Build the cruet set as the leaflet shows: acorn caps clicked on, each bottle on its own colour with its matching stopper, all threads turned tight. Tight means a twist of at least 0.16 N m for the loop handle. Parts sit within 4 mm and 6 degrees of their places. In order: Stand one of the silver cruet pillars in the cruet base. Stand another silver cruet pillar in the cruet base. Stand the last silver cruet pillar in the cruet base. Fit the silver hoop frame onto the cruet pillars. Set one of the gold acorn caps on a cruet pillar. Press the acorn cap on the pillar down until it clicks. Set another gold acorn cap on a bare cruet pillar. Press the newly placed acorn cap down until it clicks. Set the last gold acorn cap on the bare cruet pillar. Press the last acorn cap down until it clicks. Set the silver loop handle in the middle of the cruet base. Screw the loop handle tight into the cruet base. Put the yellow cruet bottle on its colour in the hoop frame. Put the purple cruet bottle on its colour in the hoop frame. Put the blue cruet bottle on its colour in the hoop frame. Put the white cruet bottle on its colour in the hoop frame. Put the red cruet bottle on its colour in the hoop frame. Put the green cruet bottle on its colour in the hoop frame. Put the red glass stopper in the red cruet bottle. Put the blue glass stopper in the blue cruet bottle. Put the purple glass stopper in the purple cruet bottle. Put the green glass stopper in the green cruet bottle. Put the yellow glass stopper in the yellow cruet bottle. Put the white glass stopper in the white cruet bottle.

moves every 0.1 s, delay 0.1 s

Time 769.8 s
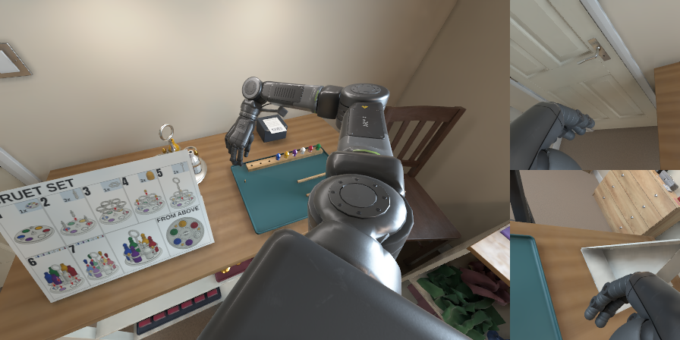C547 R497617372498600500453499412033t515523624i524571625m507571625r490540566l478540559e569554350 L356535269500600500581500442096t515512623i521394624m504394625r487393622l472396602e385541199 E446546

R553497487497504495500
R553496487497505496500
R552497488498505496500e532491476
R552497488498505495500e529494475
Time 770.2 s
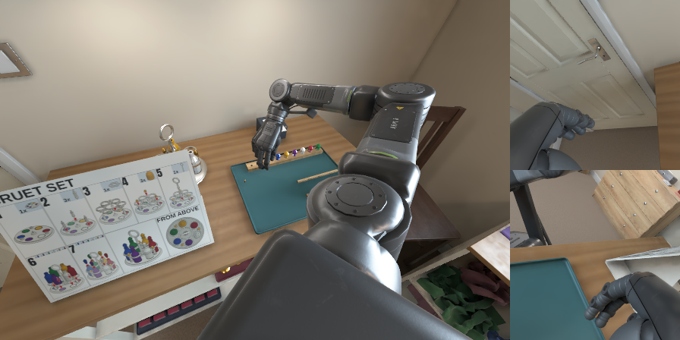C547 R517616368503600496447498415033t515523624i524571625m507571625r490540566l478540559e580551343 L356535269500600500581500442096t515512623i521394624m504394625r487393622l472396602e385541199 E446546

R552497488497504496500e527492473
R553497488497504496500e524490474
R553497487498504496500
R552497488498504496500
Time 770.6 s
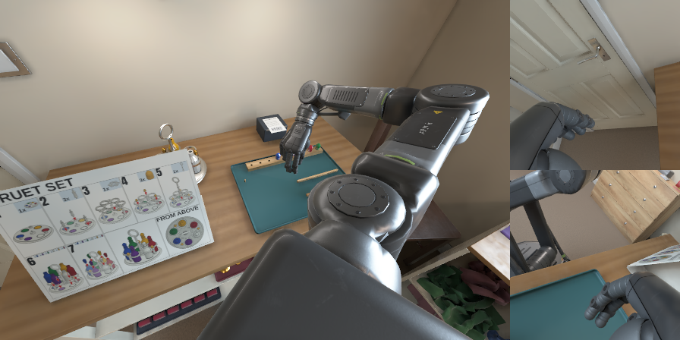C547 R543615362509599492441499419033t515523624i524571625m507571625r490540566l478540559e594546328 L356535269500600500581500442096t515512623i521394624m504394625r487393622l472396602e385541199 E446546

R553498487498503496500
R550498488498503497500
R543502490499502498500
R532505493
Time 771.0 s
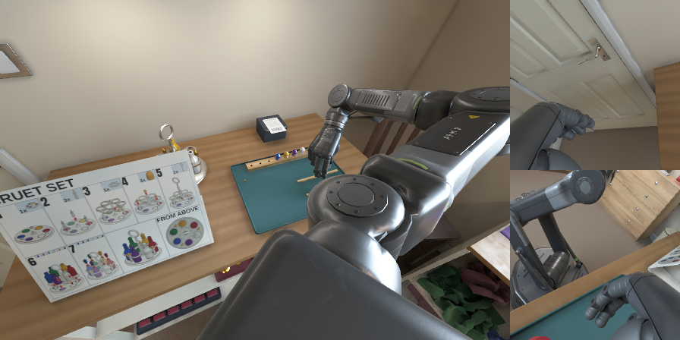C547 R565615358513599489437499422033t515523624i524571625m507571625r490540566l478540559e600542319 L356535269500600500581500442096t515512623i521394624m504394625r487393622l472396602e385541199 E446546

R517504496
R505501498
R499499500500500499500
hold
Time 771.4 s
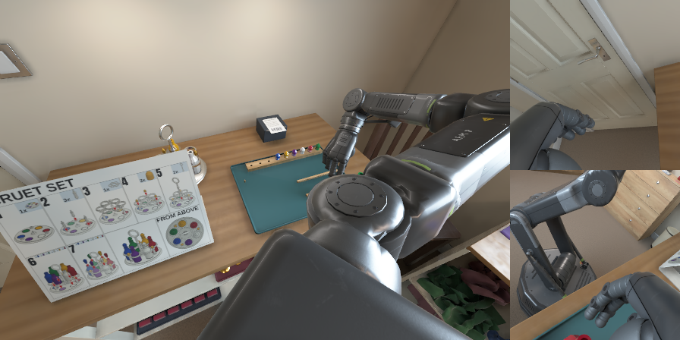C547 R571616356513599489437500422033t515523624i524571625m507571625r490540566l478540559e601541317 L356535269500600500581500442096t515512623i521394624m504394625r487393622l472396602e385541199 E446546

R499500500
R499507499
R498515499500500499500
R498518500
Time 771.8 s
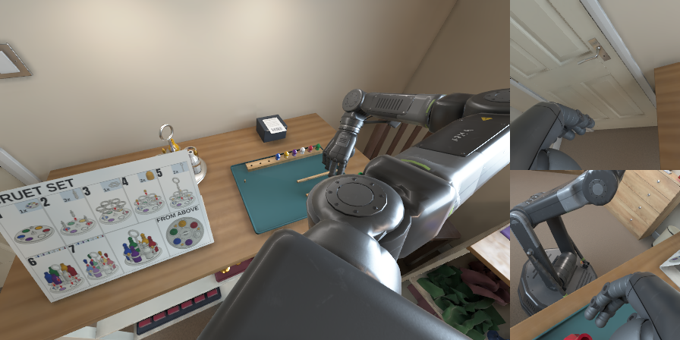C547 R571618356514598489437500422033t515523624i524571625m507571625r490540566l478540559e600542318 L356535269500600500581500442096t515512623i521394624m504394625r487393622l472396602e385541199 E446546

R498516500
R499510500
hold
hold
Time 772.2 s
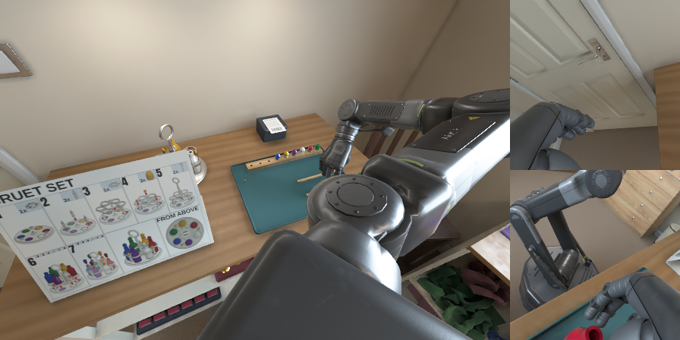C547 R571625356514598488437500422033t515523624i524571625m507571625r490540566l478540559e599543320 L356535269500600500581500442096t515512623i521394624m504394625r487393622l472396602e385541199 E446546

hold
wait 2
R498499500
hold
hold
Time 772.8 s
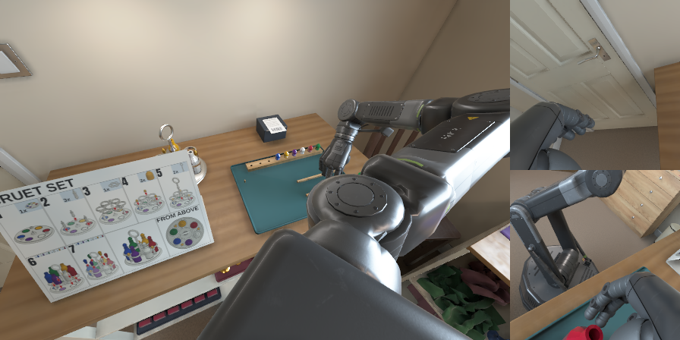C547 R571625357514598489437500422033t515523624i524571625m507571625r490540566l478540559e599543320 L356535269500600500581500442096t515512623i521394624m504394625r487393622l472396602e385541199 E446546

hold
Rt500505500i500496500m500495500
hold
Rt500505500i500496500m500495500
Rt500504500i500496500m500495500
Rt500504500i500496500m500495500
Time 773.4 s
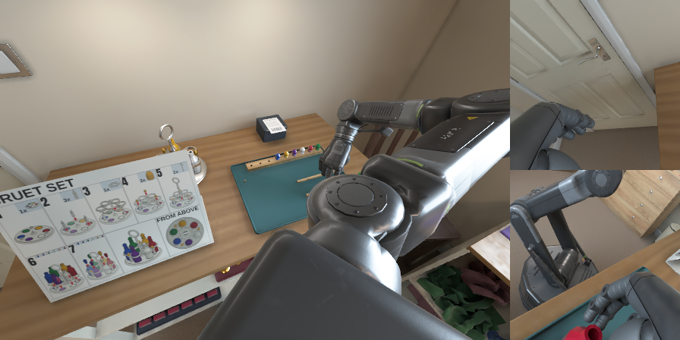C547 R571625357514598489437500422024t515527624i524567625m507566625r490540566l478540559e599543320 L356535269500600500581500442096t515512623i521394624m504394625r487393622l472396602e385541199 E446546

Rt500504500i500496500m500495500
Rt500504500i500496500m500495500
Rt500499500i500496500m500499500
Ri500495500
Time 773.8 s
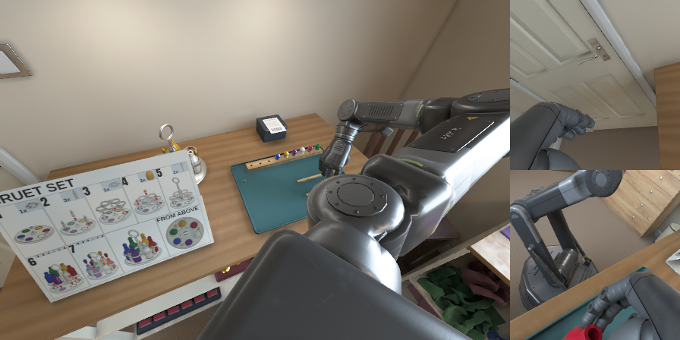C547 R571625357514598489437500422016t515530625i524562625m507561626r490540566l478540559e599543320 L356535269500600500581500442096t515512623i521394624m504394625r487393622l472396602e385541199 E446546

Ri500495500
Rt500505499i499500500m499497499
Rt501511498i499499499m499495498r500500499l501500499
Rt501510498r500500497l501500497
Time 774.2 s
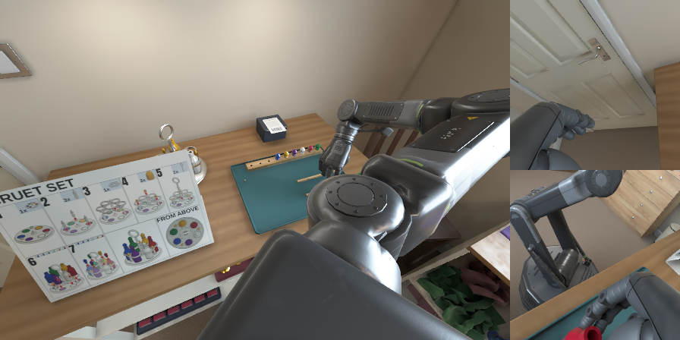C547 R571624357514598489437500422015t515529625i524560626m506560626r490540566l478540559e599543320 L356535269500600500581500442096t515512623i521394624m504394625r487393622l472396602e385541199 E446546

Rt501509498i499497499
R499498500i499496499r500500497
R499496500r500500497l500500498
R498486500l500500498
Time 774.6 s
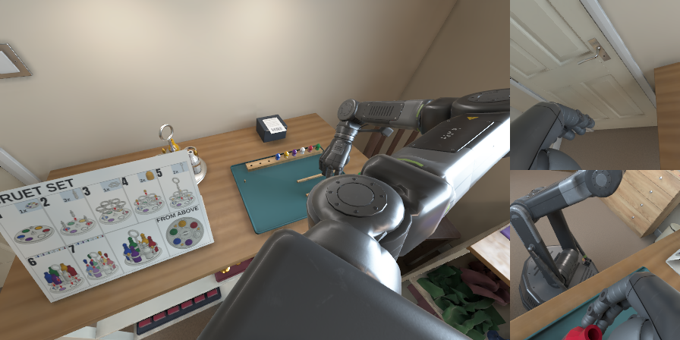C547 R571624357514598489437500422014t515531625i523560626m506560625r490540562l479540556e599543320 L356535269500600500581500442096t515512623i521394624m504394625r487393622l472396602e385541199 E446546

R496470500r500500497l500501498
R485464505500503500500
R469470513500509500500t500509497m500495498r500501498l500501498
R455481519500513500500t500510497i499495498r500501498l500501498
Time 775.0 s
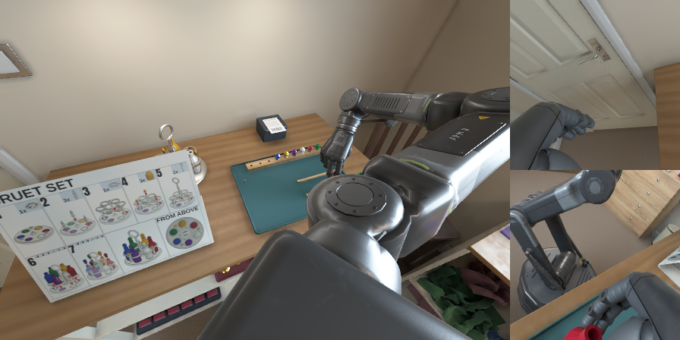C547 R567613359514598489434501425014t515531625i523560626m506560625r491540559l479541554e599542320 L356535269500600500581500442096t515512623i521394624m504394625r487393622l472396602e384541199 E446546

R449490523500516500500t500511497m500494498l500501498e487511522
R447494523500518500500i499494498r499501498l500501498
R448495522500519500500
R451494520501519500500r499501499
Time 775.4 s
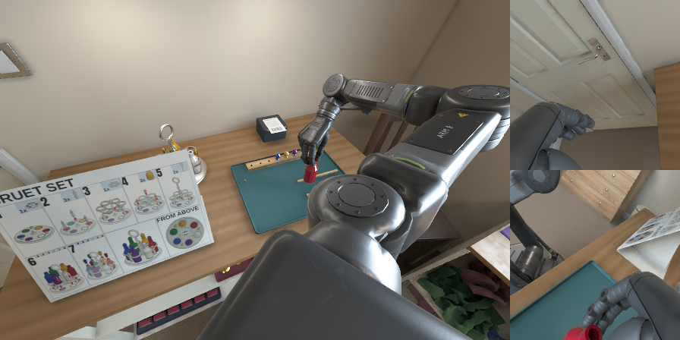C547 R545609368511598485418500442013t515531624i523560625m506560626r490541557l478542551e594545329 L356535269500600500581500442096t515512623i521394624m504394625r487393622l472396602e385541199 E446546

R453495520501519500500
R454495519501520500500
R456495519501520500500r500502499
R457495518501520501500
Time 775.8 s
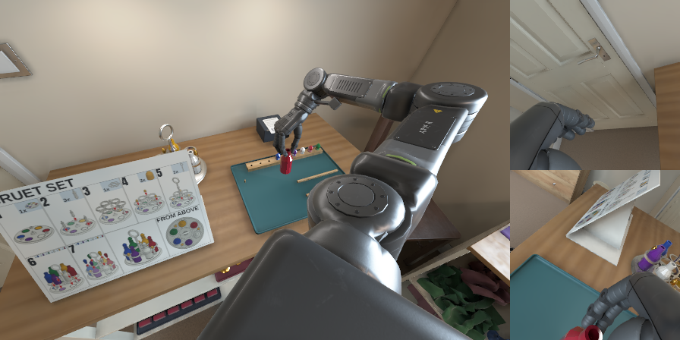C547 R525608376507598483405501468013t515531624i523560625m506560626r490542556l478542551e587547336 L356535269500600500581500442096t515512623i521394624m504394625r487393622l472396602e385541199 E446546

R458496518501519501500
R458496517501519500500
R458495517501520500500
R459495517502520500500
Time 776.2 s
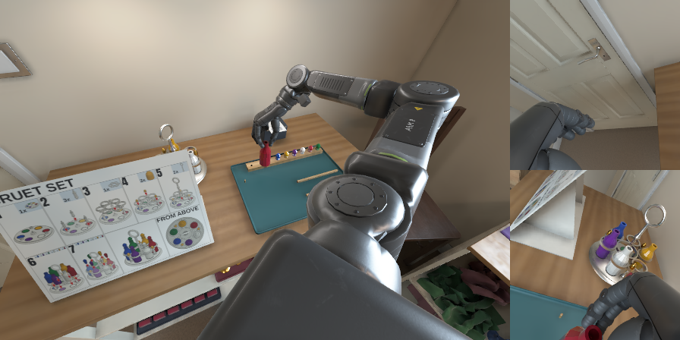C547 R509607383502598482400501492013t515531624i523560625m506560626r490543555l478542551e583549340 L356535269500600500581500442096t515512623i521394624m504394625r487393622l472396602e385541199 E446546

R459495517502520500500
R459495517501520500500
R458495517501519500500
R457495518501519500500t499511496
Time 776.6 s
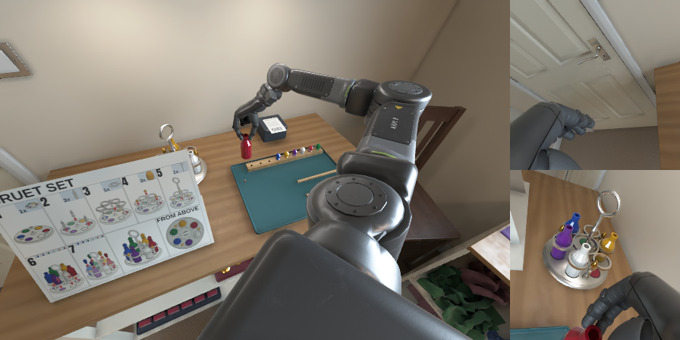C547 R489605392497599483403501525013t515531624i523560625m506560626r490543555l478542551e572553348 L356535269500600500581500442096t515512623i521394624m504394625r487393622l472396602e385541199 E446546

R457495518501520500500
R455494519501520500500e468506515
R453494519501520500500e463503515
R451494518502520500500
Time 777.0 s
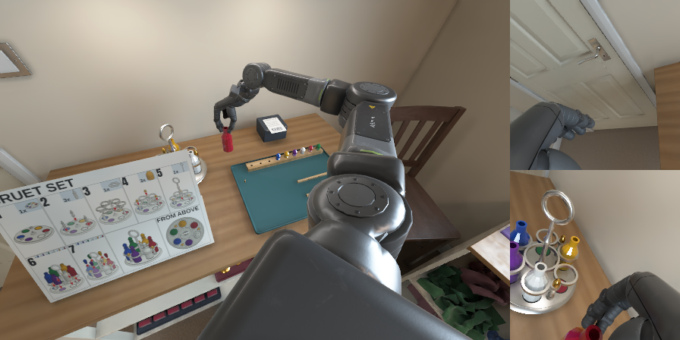C547 R470603400493599485414501551013t514531624i523559625m506560626r490543555l478542551e558555354 L356535269500600500581500442096t515512623i521394624m504394625r487393622l472396602e385541199 E446546

R449494516502519500500
R448494510501518500500
R448494499501517500500
R455495488501513500500
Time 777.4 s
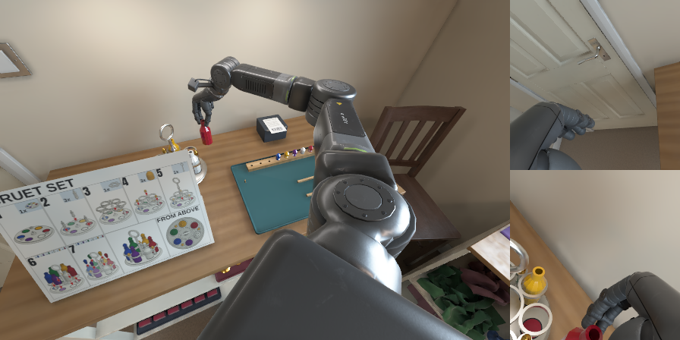C547 R448602406489599488431501572013t514531624i523559625m506560626r490543555l478542551e539557358 L356535269500600500581500442096t515512623i521394624m504394625r487393622l472396602e385541199 E446546

R467499478501508500500e475498502
R481501479501504500500t501511498m500494497e487497501
R493500488501502500500
hold
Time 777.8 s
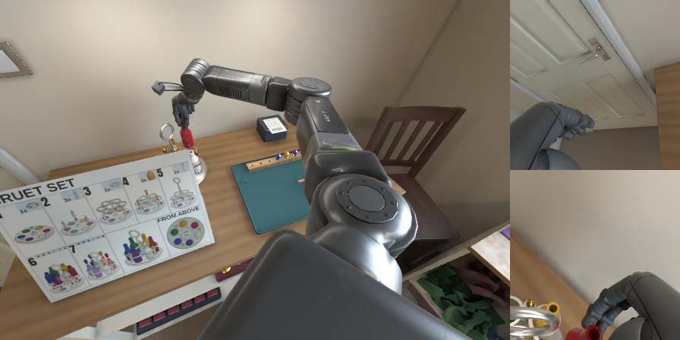C547 R436602399488599491439500579013t514531624i523559625m506560626r490543555l478542551e532556359 L356535269500600500581500442096t515512623i521394624m504394625r487393622l472396602e386541199 E446546

hold
hold
hold
hold
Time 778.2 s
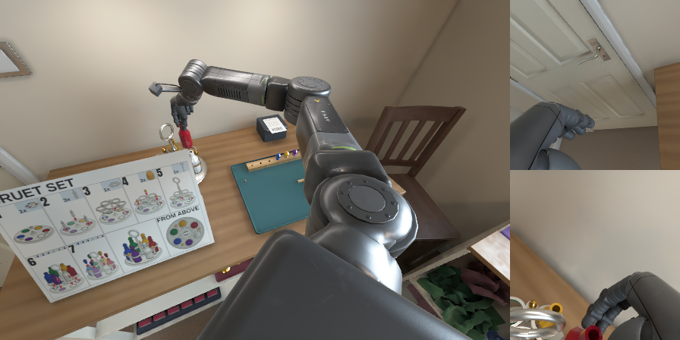C547 R436602399488599491439500579013t514531625i523559625m506560625r490543555l478542551e532556359 L356535269500600500581500442096t515512623i521394624m504394625r487393622l472396602e385541199 E446546

R501498498
R502498498
hold
hold
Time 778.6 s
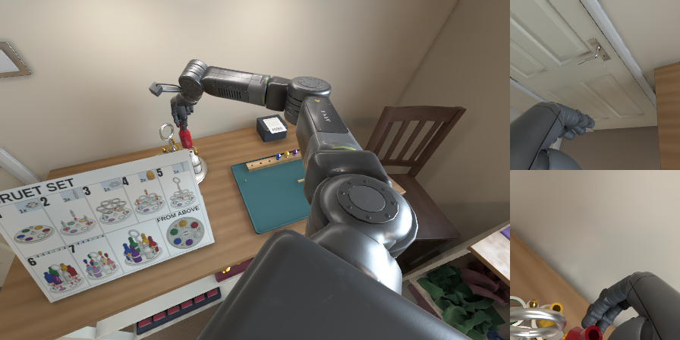C547 R436602399488599491439500579013t514531625i523559625m506560625r490543555l478542551e533556359 L356535269500600500581500442096t515512623i521394624m504394625r487393622l472396602e386541199 E446546

R500498498
R500499498
R500507498
R501515499
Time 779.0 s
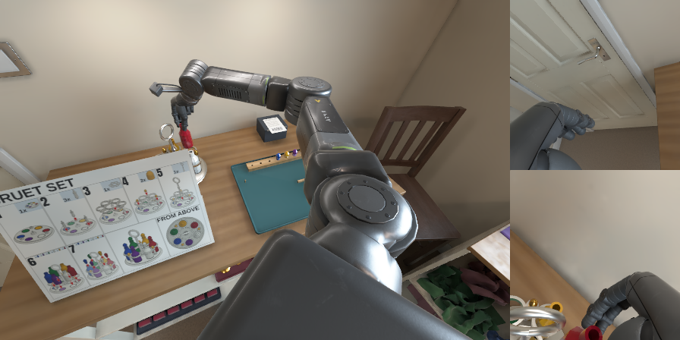C547 R436602399488599491439500579013t514531625i523559625m506560625r490543555l478542551e533556359 L356535269500600500581500442096t515512623i521394624m504394625r487393622l472396602e385541199 E446546

R502519499
R501517499
R501518499
R500520498t502512496
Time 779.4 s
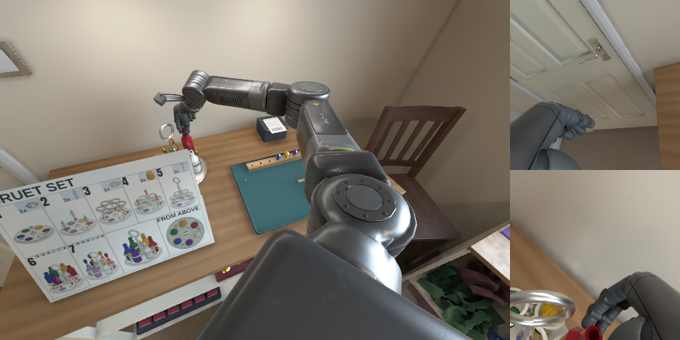C547 R436610399488599491439500579013t514531625i523559625m506560625r490543555l478542551e533559359 L356535269500600500581500442096t515512623i521394624m504394625r487393622l472396602e385541199 E446546

R500521498
R500520498
R500515499
R500509499
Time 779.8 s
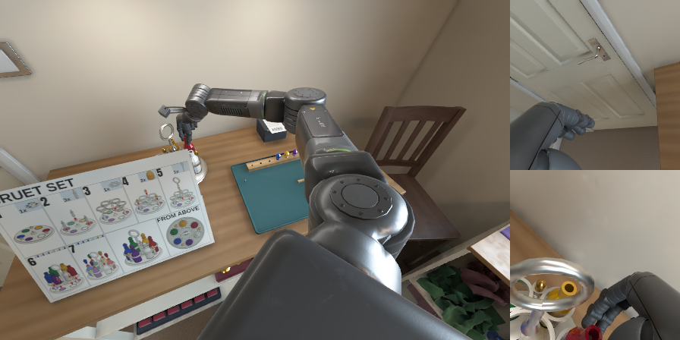C547 R436620399488599491439500579013t515531624i523559625m506560625r490543555l478542551e532563358 L356535269500600500581500442096t515512623i521394624m504394625r487393622l472396602e385541199 E446546

hold
hold
hold
hold
R500499499500499500500t500506499i500498499m500497499
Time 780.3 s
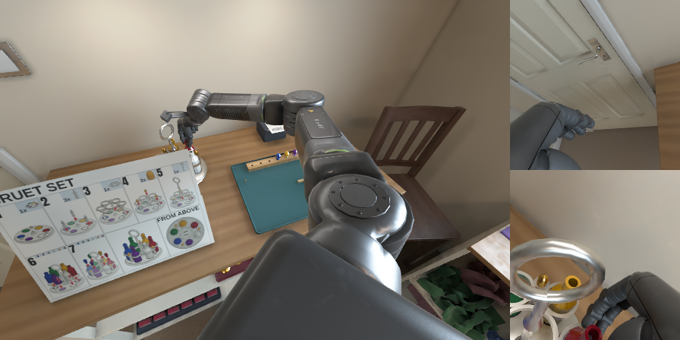C547 R436622399488599491439500579013t515531624i523559625m506559625r490543555l478542551e532563358 L356535269500600500581500442096t515512623i521394624m504394625r487393622l472396602e385541199 E446546

R500499499500498500500t499500500i500499500m500499500
R500499499500498500500t500499500i500501500m500501500
R501498498500498500500t500499500i500502500m500502500
R501497498t500498500i500503500m500503500
